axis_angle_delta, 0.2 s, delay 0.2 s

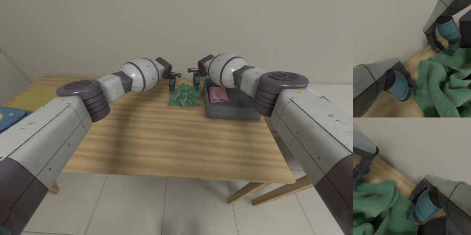R 1044 -149 801, -4 1 -100, 100 2 -4, 31, tips 21 32 153, 30 86 154, 6 82 155. L 1016 33 802, -1 0 -100, -98 21 1, 0, tips 20 -45 153, 29 -56 152, 6 -63 154. Base. Head 0 49. Camera 211 0 1394, 66 0 -75, 0 -100 0

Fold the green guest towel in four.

right position: -0.5 -0.1 -0.4; rotation: 0.01 1.00 -0.08 0.4; gripper: 1.9; thumb: 0.0 0.6 0.0; index: 0.0 -0.5 0.0; middle: 0.0 -0.8 0.0
left position: 0.0 0.0 -0.4; rotation: 0.59 0.80 -0.13 0.1; thumb: 0.5 -2.9 -1.2; index: -0.1 1.4 -0.6; middle: 0.1 1.0 -0.5
base: 0.0 0.0 0.0
